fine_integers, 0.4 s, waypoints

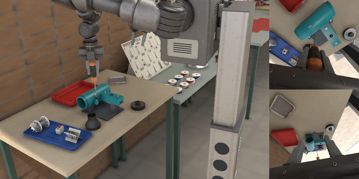R 470 -312 258, 0 53 -85, -100 0 0, 54. L 509 94 237, 1 0 -100, -88 -48 -1, 29. Base. Camera -284 1199 791, 42 -80 -44, -90 -44 -4
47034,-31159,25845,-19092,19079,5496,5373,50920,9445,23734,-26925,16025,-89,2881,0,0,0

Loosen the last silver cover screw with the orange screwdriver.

47152,-31153,25884,-19215,18938,5435,5373,51100,9534,23534,-31296,1373,-143,18,5,0,6
